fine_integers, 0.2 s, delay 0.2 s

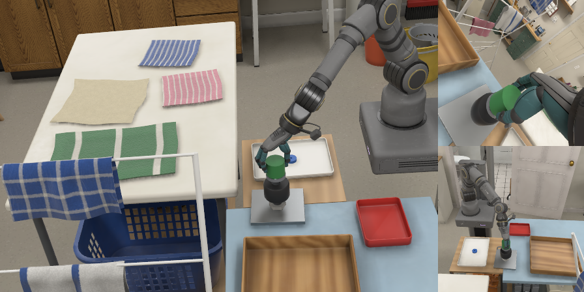R 463 309 155, -1 0 -100, 97 23 -1, 44, tips 12 10 104, 18 66 106, 3 65 106. Base. Camera 466 1647 1221, 8 -80 -59, -99 -3 -10
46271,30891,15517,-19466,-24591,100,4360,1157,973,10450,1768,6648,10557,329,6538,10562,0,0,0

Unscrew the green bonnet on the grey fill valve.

46086,30948,15530,-6422,-30737,88,2715,1757,5873,8350,1675,3137,9252,436,4345,9761,-13,-9,0
